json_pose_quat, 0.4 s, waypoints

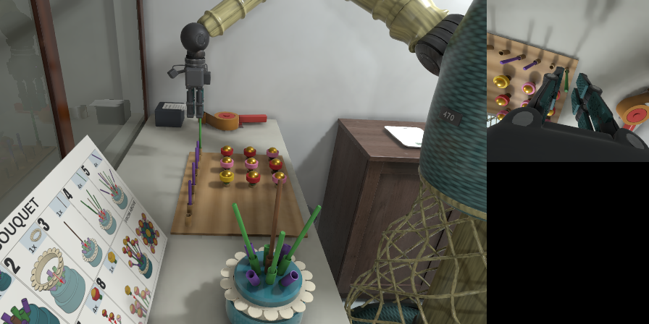R 722 -486 955, 0 0 -100, -14 -99 0, 26. Base. Camera 778 611 1324, -18 -87 -45, -98 17 6
{"arm": {"position": [0.722, -0.486, 0.955], "rotation": [0.000, 0.997, -0.071, -0.002], "gripper": 0.026}, "base": [0.000, 0.000, 0.000]}

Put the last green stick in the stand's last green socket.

{"arm": {"position": [0.721, -0.487, 0.929], "rotation": [0.000, 0.997, -0.072, -0.001]}}
